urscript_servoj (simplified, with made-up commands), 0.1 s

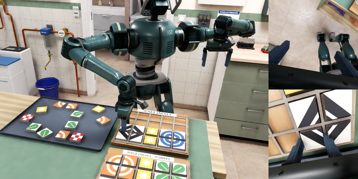R joints 99 52 -116 102 -89 71 -13, 456 -262 34, 0 -1 -100, 88 -47 1, 47. L joints 117 65 -91 128 -66 101 -126, 320 241 244, 0 1 -100, -22 -98 0, 110. Torso joints 404. Base. Camera 1247 -456 640, -85 25 -46, 26 96 3
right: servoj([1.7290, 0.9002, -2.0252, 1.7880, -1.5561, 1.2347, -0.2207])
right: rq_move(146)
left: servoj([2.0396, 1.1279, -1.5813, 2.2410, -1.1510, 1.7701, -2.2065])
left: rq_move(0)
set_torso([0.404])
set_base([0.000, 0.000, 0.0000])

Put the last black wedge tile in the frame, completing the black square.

right: rq_move(111)
set_base([0.000, 0.000, -0.0002])
